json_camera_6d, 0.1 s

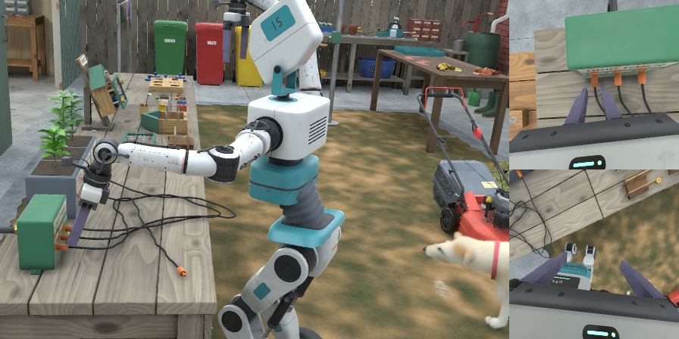R -75 -427 2260, -7 95 31, 43 -25 86, 128. L -482 183 1580, -40 89 22, -19 -31 93, 30. Base. Camera 775, 6 -95 -31
{"right": {"position": [-0.075, -0.427, 2.260], "rotation": [-0.899, -0.192, 0.395, 0.434, -0.254, 0.864], "gripper": 0.128}, "left": {"position": [-0.482, 0.183, 1.580], "rotation": [-0.899, -0.328, -0.290, -0.187, -0.312, 0.932], "gripper": 0.030}, "base": [0.000, 0.000, 0.000]}

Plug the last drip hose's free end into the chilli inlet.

{"right": {"position": [-0.075, -0.427, 2.260], "rotation": [-0.899, -0.192, 0.394, 0.434, -0.254, 0.865], "gripper": 0.128}, "left": {"position": [-0.444, 0.172, 1.574], "rotation": [-0.835, -0.260, -0.485, -0.402, -0.312, 0.861], "gripper": 0.030}, "base": [0.000, 0.000, 0.000]}
